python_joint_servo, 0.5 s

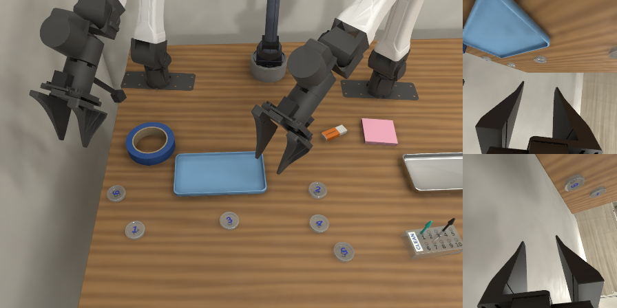R joints -17 -24 140 10 89 0, 378 -397 117, 79 -23 -58, 28 96 1, 53. L joints 42 5 121 -1 91 0, 397 -1 98, 62 -53 -57, 65 76 1, 53. Camera 862 -50 702, -62 -4 -78, -6 100 0
right.servo_j([-0.304, -0.427, 2.443, 0.168, 1.551, -0.006])
right.gripper.move(0.053)
left.servo_j([0.737, 0.087, 2.108, -0.016, 1.595, 0.008])
left.gripper.move(0.053)

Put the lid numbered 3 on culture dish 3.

finish()
